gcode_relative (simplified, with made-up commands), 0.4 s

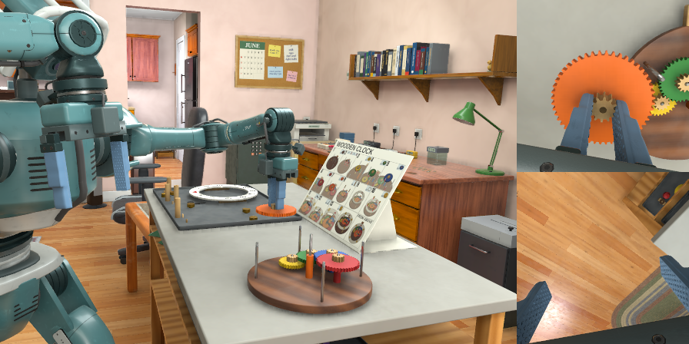R 363 -199 283, 12 0 -99, 0 100 0, 110. L 447 356 150, 0 0 -100, 81 -59 0, 21. Base. Camera 794 -694 424, -35 92 -17, 93 36 3

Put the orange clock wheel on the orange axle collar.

T2 G91 G1 X67.4 Y-65.0 Z13.5 A0.0 B0.2 C0.1 S0.0
